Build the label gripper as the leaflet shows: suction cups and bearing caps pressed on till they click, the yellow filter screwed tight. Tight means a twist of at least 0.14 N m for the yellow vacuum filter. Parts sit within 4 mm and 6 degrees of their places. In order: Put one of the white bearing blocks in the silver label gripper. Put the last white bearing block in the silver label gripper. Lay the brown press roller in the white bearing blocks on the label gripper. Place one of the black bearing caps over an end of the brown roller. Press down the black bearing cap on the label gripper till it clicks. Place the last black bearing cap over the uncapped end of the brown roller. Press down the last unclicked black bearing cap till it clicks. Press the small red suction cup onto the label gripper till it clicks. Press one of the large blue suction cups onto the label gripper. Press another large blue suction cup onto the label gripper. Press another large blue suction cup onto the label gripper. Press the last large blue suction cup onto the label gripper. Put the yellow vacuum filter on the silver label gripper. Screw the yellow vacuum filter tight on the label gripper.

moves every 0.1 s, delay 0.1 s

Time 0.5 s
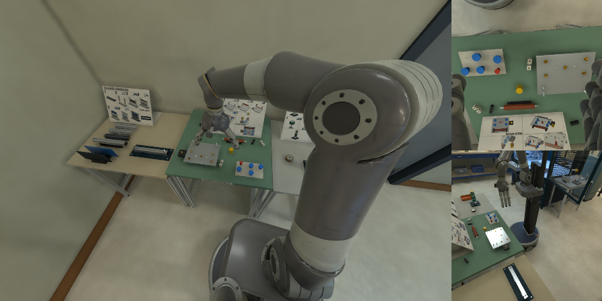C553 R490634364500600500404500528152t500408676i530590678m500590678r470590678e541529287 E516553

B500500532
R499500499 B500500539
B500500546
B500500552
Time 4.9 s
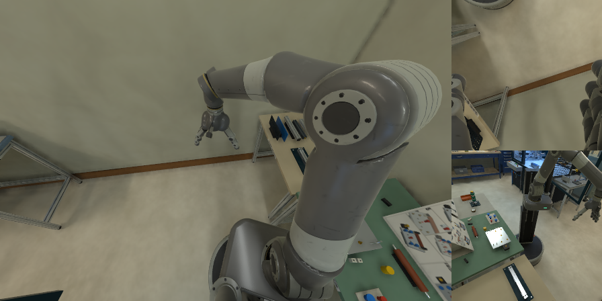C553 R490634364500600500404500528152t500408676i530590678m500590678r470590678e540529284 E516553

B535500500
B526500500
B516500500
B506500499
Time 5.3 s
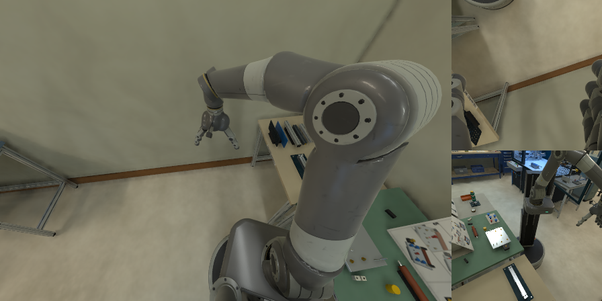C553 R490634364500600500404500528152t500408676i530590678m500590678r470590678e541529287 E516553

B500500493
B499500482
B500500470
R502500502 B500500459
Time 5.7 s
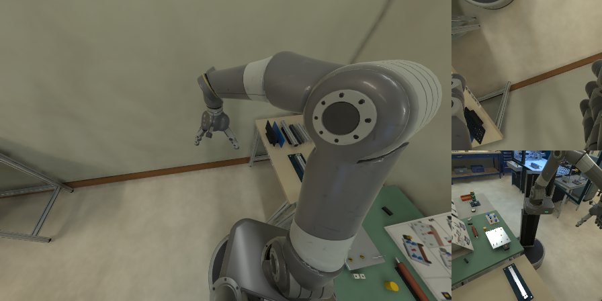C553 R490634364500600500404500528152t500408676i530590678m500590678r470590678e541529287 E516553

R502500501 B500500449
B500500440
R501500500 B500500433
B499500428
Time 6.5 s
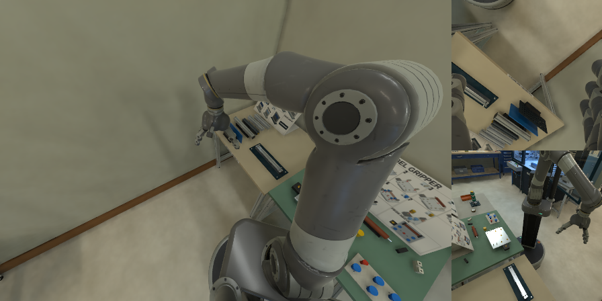C553 R490634364500600500404500528152t500408676i530590678m500590678r470590678e539529287 E516553

B500500432
B500500438
B500500446
B500500455
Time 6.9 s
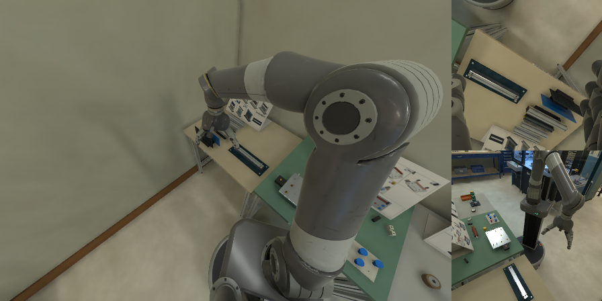C553 R490634365500600500404500528152t500408676i530590678m500590678r470590678e540529287 E516553

B500500466
R499500499 B500500478
B500500489
R498499499
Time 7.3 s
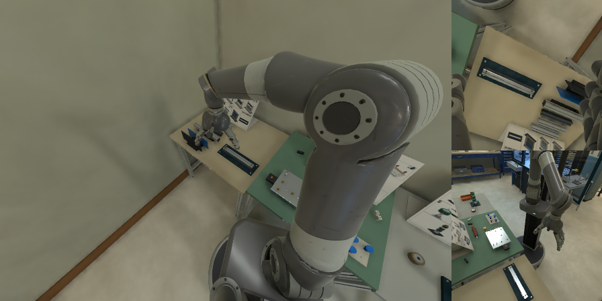C553 R490634364500600500404500528152t500408676i530590678m500590678r470590678e541529287 E516553

hold
R500500500
hold
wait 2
E489500
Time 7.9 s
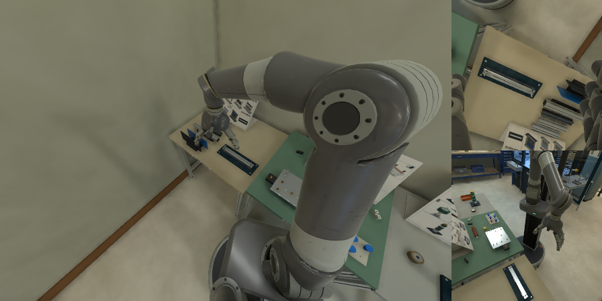C553 R490634364500600500404500528152t500408676i530590678m500590678r470590678e541529287 E516553

E466500
E433500
E401500
E375500
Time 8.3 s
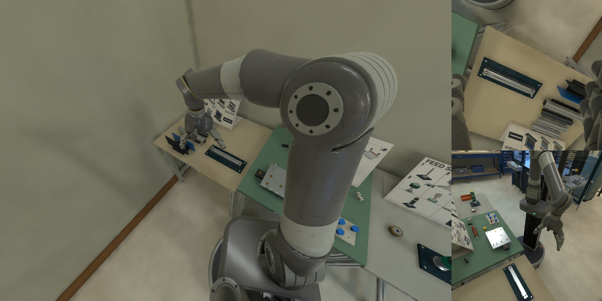C553 R459634358500600500400500504152t500408676i530590678m500590678r470590678e527529295 E502553

E362500
E361500
E374500
E399500
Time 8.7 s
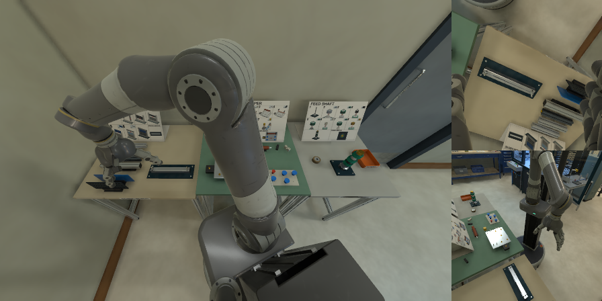C553 R400634321500600500412500453152t500408676i530590678m500590678r470590678e491529301 E472553

E433500
hold
hold
hold
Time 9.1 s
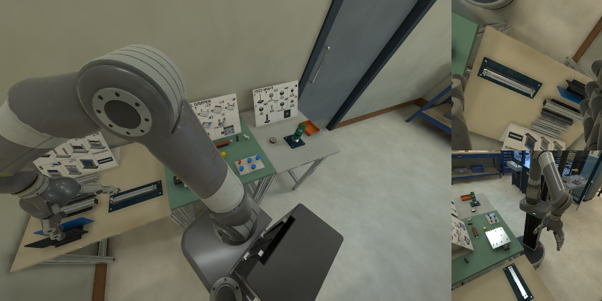C553 R379634289500600500429500430152t500408676i530590678m500590678r470590678e471529295 E455553

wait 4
Ri500503499r500503499
Ri500513494r500513494
Ri500520490r500520490
Ri500527483r500527483
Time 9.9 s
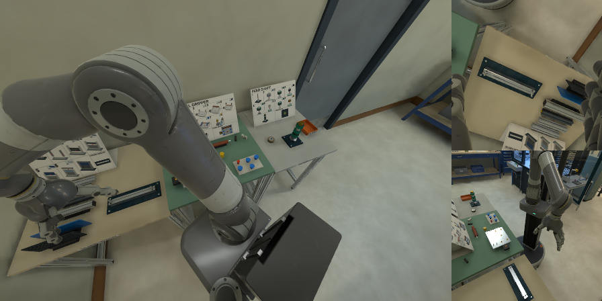C553 R378634288500600500429500429152t500408676i530598675m500590678r470598675e470529295 E455553

Ri500521485r500521485
Ri500513490r500513490
Ri500507494r500507494
hold
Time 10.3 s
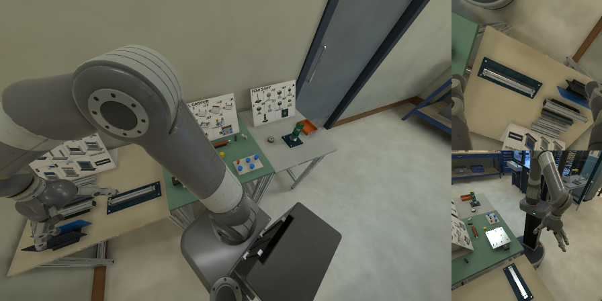C553 R378634288500600500429500429152t500407676i530622660m500590678r470622660e470529295 E455553

Rt500501500m500499500
R504502503500505500500t500509500m500491500
R509505507500512500500t500512500m500488500
R517509512500522500500t500511499m500489499
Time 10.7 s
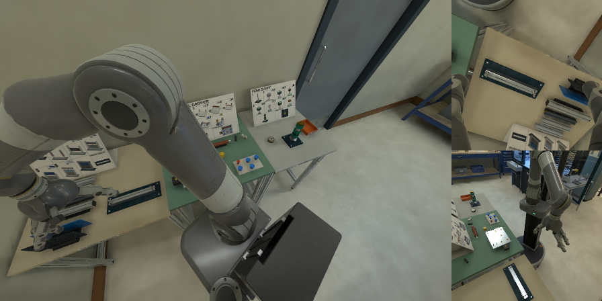C553 R380635289500600500424500436143t500415677i530625657m500581679r470625657e472529295 E455553

R524514518500532500500t500509499m500490499
R528517521500537500500t500507500m500489500
R530518523500539500500t500507500m500488500
R531517523500541500500t500507500m500488500
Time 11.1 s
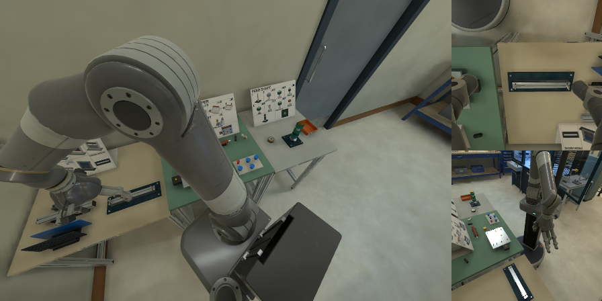C553 R392642298500600500401500485119t500425676i530625657m500568678r470625657e479526292 E455553

R531517523500541500500t500507500m500488500
R531518523500541500500t500508500m500488500
R531518523500541500500t500508499m500488500
R530518523500540500500t500509499m500488500
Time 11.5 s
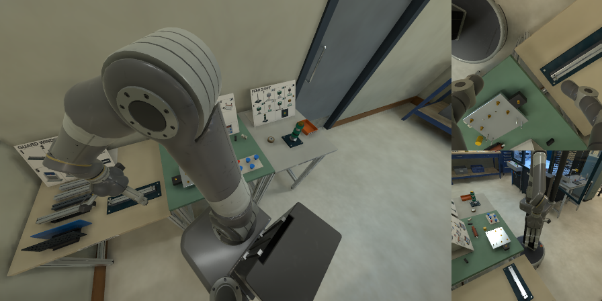C553 R404649307500600500408500540099t500432676i530625657m500554678r470625657e484525291 E455553

R531518523500540499500t500509500m500488500
R531518523500541499500t500510500m500495500
R530517523500541500500t500510500m500495500
R530517522501540500500t500510500
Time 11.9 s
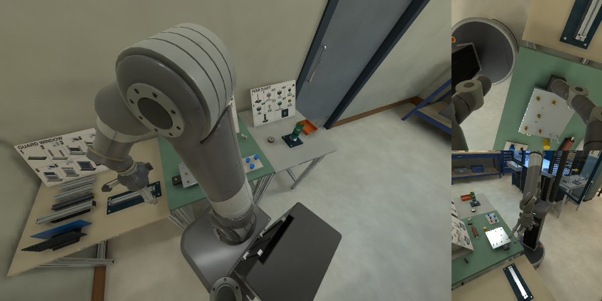C553 R418657317500600499450500587077t500443676i530625657m500543678r470625657e487524290 E455553

R531518523501540500500t500511500
R531518523500541500500t500501500m500498500
R531518523500541500500t500506499i500496503m500488498r500496503
R530518523500541500500t500504500i500500501m500499500r500500501
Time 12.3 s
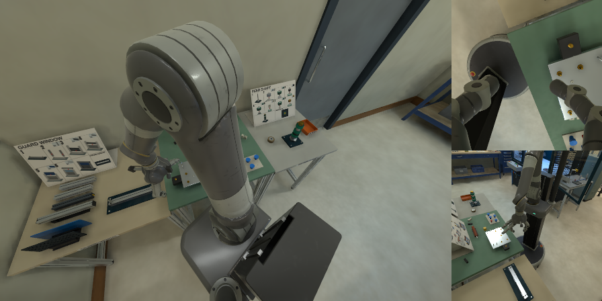C553 R431665327500600499512501599066t500451676i530625657m500540678r470625657e489524292 E455553

R530518523501541499500t500505500i500501499m500503500r500501499
R530518523501540499500i500502499m500501500r500502499
R531518522501540500500t500503500i500501499m500503500r500501499
R531517523501541500500t500502500
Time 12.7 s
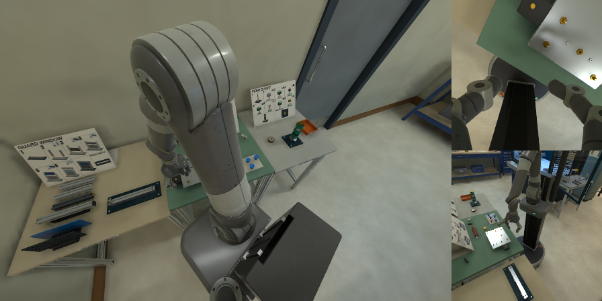C553 R445674337500600499568500573059t500456676i530625657m500538678r470625657e488525296 E455553

R531517523500541500500
R530518523500540500500
R530518523501540499500
R530518523501541499500
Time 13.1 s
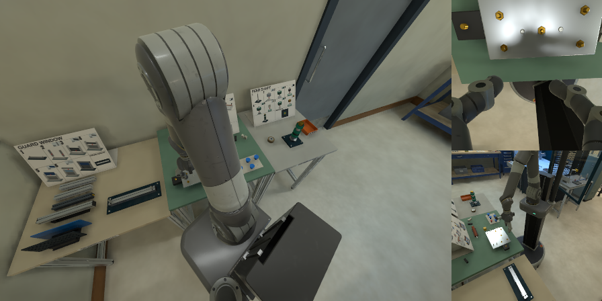C553 R460683348500600499599500510060t500457676i530624657m500540678r470624657e484528306 E455553

R530518523501541500500
R531518523501540500500
R531518523500540499500
R530518523500540499500
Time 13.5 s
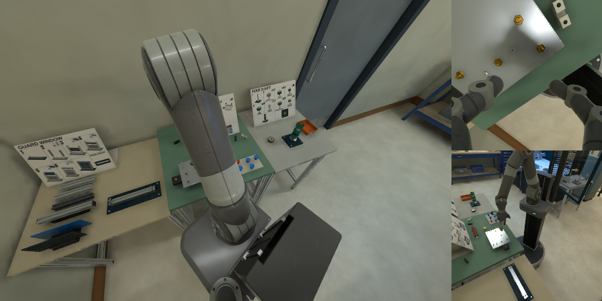C553 R472690357499600499590500456060t500457676i530624657m500540678r470624657e481531314 E455553

R530518523501541499500e500513528
R530517522501540500500e502514528
R529516521501537500500e501514526
R523513518501530500500
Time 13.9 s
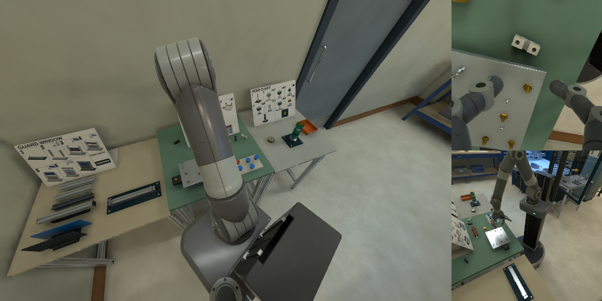C553 R485698367500600500547500412060t500457676i530624657m500540678r470624657e480537327 E455553

R517509512500522500500
R510505507500513500500
hold
R500500500501500499500
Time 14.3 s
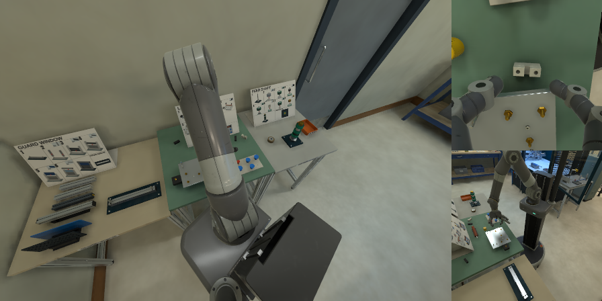C553 R492701372499600500519500402060t500457676i530624657m500540678r470624657e481542334 E455553

hold
R500500500
R500505500
R500512500
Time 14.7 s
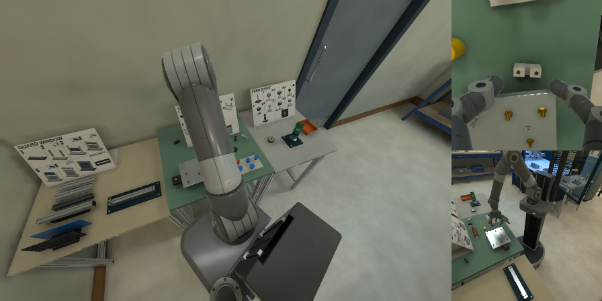C553 R492702372500600500519500402060t500457676i530624657m500540678r470624657e480542334 E455553

R500518500
R500522500
R500521499
R500517499
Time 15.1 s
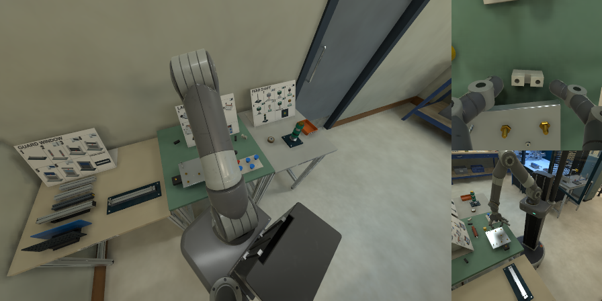C553 R492710372500600500519500402060t500457676i530624657m500540678r470624657e481546341 E455553

R500511499t500509500m500491500
R500506500t500512500m500489500
R500503500t500512500m500489500
Rt500504499i500499501m500496499r500499501
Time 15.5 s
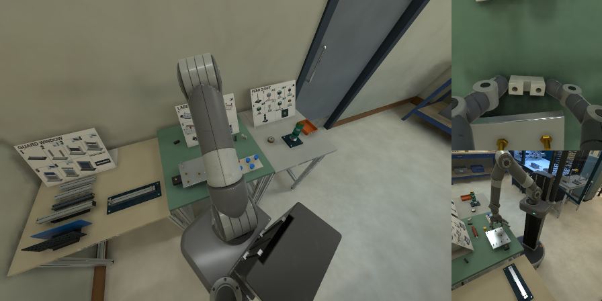C553 R492715372500600500519500402043t500466676i530624657m500532678r470624657e483550346 E455553

R500500500t500509497i500496504m500484495r500496504
Rt500517494i500493505m500472490r500493506
Rt500522493i500492506m500467488r500492506
Ri500492506r500492506
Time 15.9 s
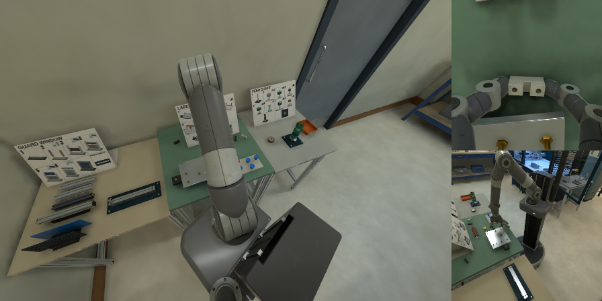C553 R492715372500600500519500402040t500467675i530618662m500530677r470618662e484550346 E455553

Rt500523493i500492505m500467488r500492506
R500494500i500492505r500492505
R500485500t500522493i500492505r500492505
R495475504500499500500i500493504m500466487r500492505
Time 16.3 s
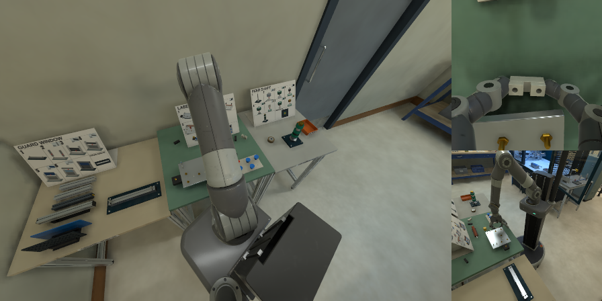C553 R492713372500600500519500402039t500468675i530609668m500530677r470609668e483550345 E455553

R486468511500497500500i500494504r500492505
R479465519500495500500i500494504r500492505
R474465524499494500500i500494503r500492504e483489475
R473466526499494499500i500493504e486492479
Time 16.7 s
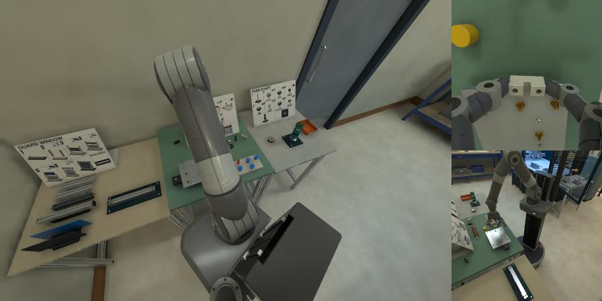C553 R485699378499600501525501403039t500468675i530602673m500530677r470600674e477543334 E455553

R472466526500494499500
R473477524500494500500i500496502r500498501
R476495522500495500500
R484510516500496500500
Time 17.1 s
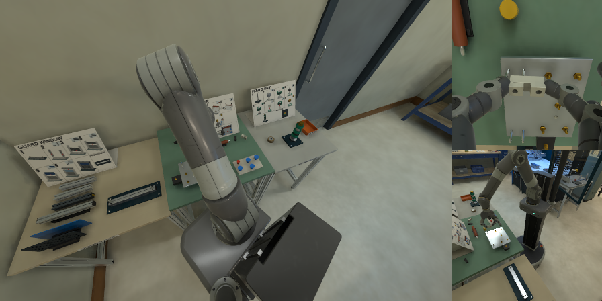C553 R472687390500600500534500406039t500468675i530595676m500530677r470595676e470542328 E455553

R493517507
R499514501
R500506500
hold
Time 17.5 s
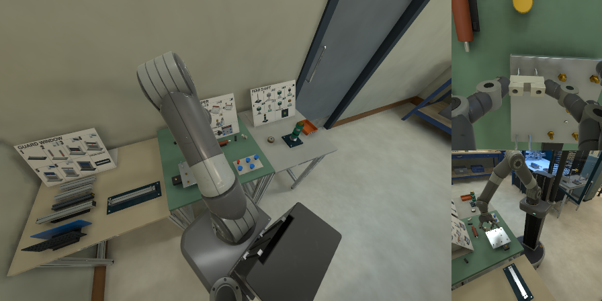C553 R470693392500600500536500407039t500468675i530594676m500530677r470595676e468545331 E455553

hold
hold
R500500500499500502500
R501501500498500504500
R502502500497500506500
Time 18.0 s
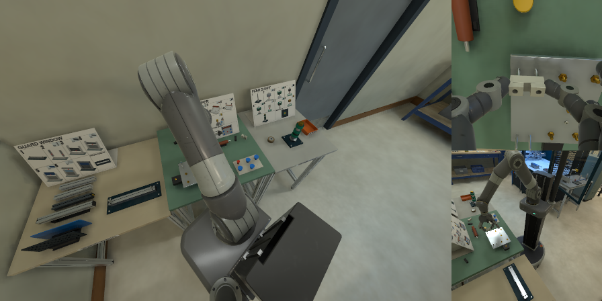C553 R470693392498600499536500407039t500468675i530594676m500530677r470595676e470545333 E455553

R502501501496500506500
R501501501496500506500
R501502500497500506500
R501504500498500505500
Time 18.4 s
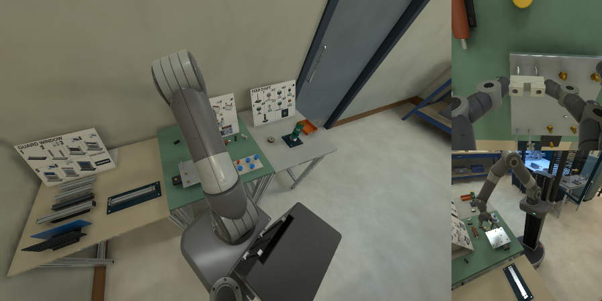C553 R471693392490599495536498407039t500468675i530594676m500530677r470595676e474546336 E455553

R501504500
R500505500
R500505500
R500505500
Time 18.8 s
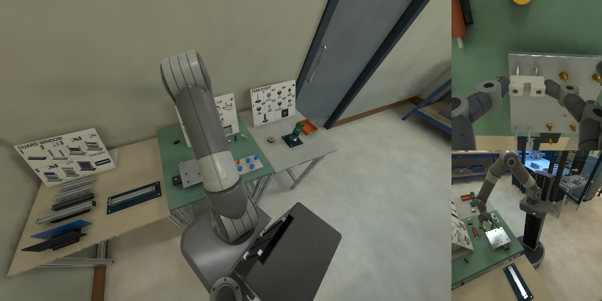C553 R471696392486599493536498407039t500468675i530594676m500530677r470595676e477547339 E455553

R500506500
R500506500
R500505500
R500505500
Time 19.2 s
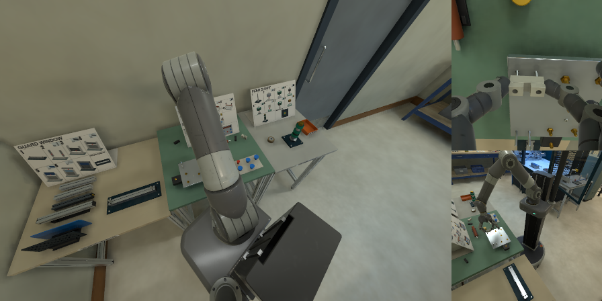C553 R471698392486599493536498407039t500468675i530594676m500530677r470595676e476548341 E455553

R500505500
R500505500
R500505500
R500506500
